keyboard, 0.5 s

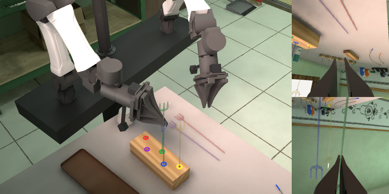R 27 693 661, 87 12 -47, 47 0 88, 2. L 167 737 781, 7 70 -71, 95 17 26, 15. Camera 874, -2 67 74, 100 3 0

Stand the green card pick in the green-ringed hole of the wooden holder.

R> a2 f24 w2 x2 L> a63 f63 w20 i9 q14 l3
